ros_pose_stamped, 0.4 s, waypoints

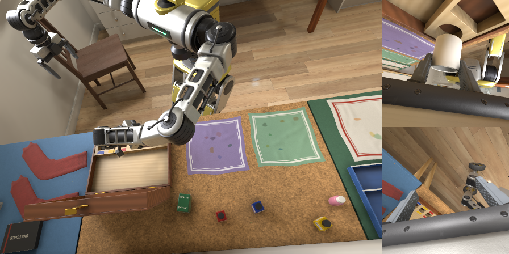R 400 -340 270, 0 0 -100, -95 -31 0, 110. L 357 101 96, -68 19 -71, -27 -96 0, 49. Base. Camera 451 545 793, -26 -42 -87, -66 73 -16
right_pose: {position: {x: 0.4003, y: -0.3403, z: 0.2704}, orientation: {x: -0.810, y: 0.586, z: 0.001, w: 0.000}}
right_gripper: {position: 0.1100}
left_pose: {position: {x: 0.3566, y: 0.1012, z: 0.0963}, orientation: {x: -0.916, y: 0.128, z: 0.376, w: 0.050}}
left_gripper: {position: 0.0489}
base: {forward: 0.0000, left: 0.0000, turn_left: 0.000}

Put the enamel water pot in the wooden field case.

right_pose: {position: {x: 0.4003, y: -0.3404, z: 0.2701}, orientation: {x: -0.810, y: 0.586, z: 0.002, w: 0.000}}
left_pose: {position: {x: 0.3565, y: 0.1042, z: 0.0903}, orientation: {x: -0.916, y: 0.128, z: 0.376, w: 0.050}}
left_gripper: {position: 0.0399}
base: {forward: 0.0000, left: -0.0001, turn_left: 0.000}
